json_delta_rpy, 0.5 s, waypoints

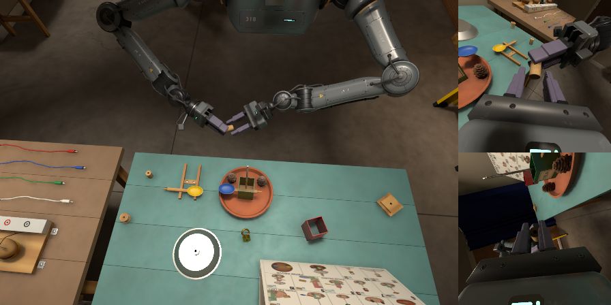R 409 -150 159, 47 84 -26, -13 -23 -97, 20. L 390 -118 150, 35 -86 -37, -89 -43 14, 38. Base. Camera 953 -59 995, -47 -7 -88, -9 100 -3

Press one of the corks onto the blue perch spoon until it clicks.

{"right": {"position": {"x": -0.1, "y": 0.1, "z": 0.0}, "grip": 0.13}, "left": {"position": {"x": 0.0, "y": -0.3, "z": 0.0}, "grip": 0.17}}
